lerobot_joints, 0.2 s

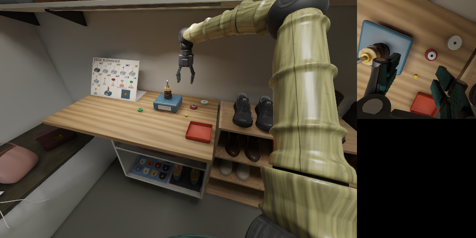R joints 141 32 20 73 -39 -77 -134, 851 -451 204, 0 0 -100, -62 -78 0, 71. Torso joints 438. Head -27 36. Camera 129 -40 502, 72 -36 -59, -45 -89 0
{"j1.pos": 141.4, "j2.pos": 31.9, "j3.pos": 20.3, "j4.pos": 72.5, "j5.pos": -38.6, "j6.pos": -77.1, "j7.pos": -134.4, "grip.pos": 63, "t1.pos": 438.1, "pan.pos": -26.6, "tilt.pos": 36.0}

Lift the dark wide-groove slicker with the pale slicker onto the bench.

{"j1.pos": 139.4, "j2.pos": 28.4, "j3.pos": 22.9, "j4.pos": 67.9, "j5.pos": -36.7, "j6.pos": -79.9, "j7.pos": -136.0, "grip.pos": 63, "t1.pos": 438.0, "pan.pos": -26.6, "tilt.pos": 36.0}
